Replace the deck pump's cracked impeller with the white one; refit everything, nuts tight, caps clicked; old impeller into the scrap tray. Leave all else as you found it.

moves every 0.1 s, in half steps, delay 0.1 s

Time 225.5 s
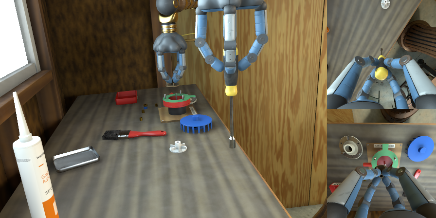C519 R501573557498600500436499423012t500484678i516500678m500516678r484499678e571496636 L535535412500600500521500598026t500523677i522500678m500477678r479500677e611443343

R442492567502500506500 Lt501484491
R438498570502500506500 Lt501484491
R436502572503500508500e497488502 Lt501484491
R438504570503500510500e496488501 Lt501484491
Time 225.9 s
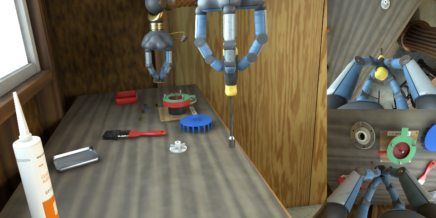C519 R486572572494600501436497423012t500484678i516500678m500516678r484499678e571493638 L535535413500600500521500598026t500523677i522500678m500477678r479500677e611443343

R438506570503500510500e497494500 Lt501484491
R438510570503500510500e490498493 Lt501484491
R438512570503500508500i485498491r517502489e486500488 Lt501484491
R439514569503500508500e484502485 Lt501485491
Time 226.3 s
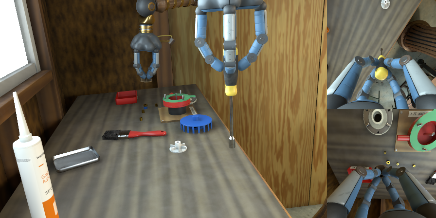C519 R474574586489599502436495423012t500484678i516500678m500516678r484499678e571492638 L535535413500600500521500598026t500523677i522500678m500477678r479500677e611443343

R441520568503500510500e484504485 Lt501485491
R443524564 Lt501484491
R457524549502502506500 Lt501484491
R472524530 Lt501484491
